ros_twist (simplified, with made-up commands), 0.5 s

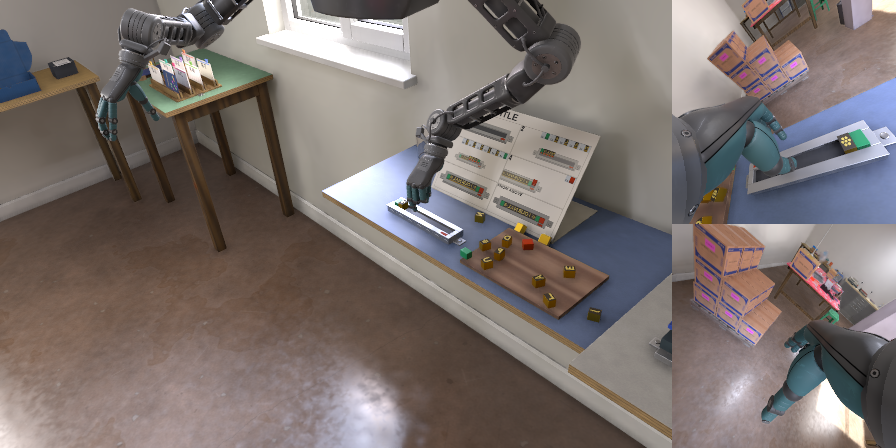R 583 -254 430, 0 0 -100, 100 0 0, 96, tips 15 -12 123, 21 106 124, 4 106 125, -13 107 122. L 52 163 61, 0 0 -100, -100 -1 0, 20, tips 15 -22 124, 15 -71 126, 6 -43 74, -10 -40 66. Base. Camera 1063 957 891, -54 -63 -56, -68 72 -14

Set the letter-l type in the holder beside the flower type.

right_twist: {linear: {x: 0.000, y: 0.000, z: 0.000}, angular: {x: 0.00, y: 0.00, z: 0.00}}
right_gripper: {position: 0.096}
right_thumb: {thumb_x: 0.000, thumb_y: 0.000, thumb_z: 0.000}
right_index: {index_x: 0.000, index_y: 0.000, index_z: 0.000}
right_middle: {middle_x: 0.000, middle_y: 0.000, middle_z: 0.000}
right_ring: {ring_x: 0.000, ring_y: 0.000, ring_z: 0.000}
left_twist: {linear: {x: 0.065, y: 0.255, z: -0.004}, angular: {x: 0.00, y: -0.01, z: 0.54}}
left_gripper: {position: 0.020}
left_thumb: {thumb_x: 0.000, thumb_y: 0.000, thumb_z: 0.000}
left_index: {index_x: 0.000, index_y: 0.000, index_z: 0.000}
left_middle: {middle_x: 0.000, middle_y: 0.000, middle_z: 0.000}
left_ring: {ring_x: 0.000, ring_y: 0.000, ring_z: 0.000}
cmd_vel: {linear: {x: 0.000, y: 0.000}, angular: {z: 0.000}}
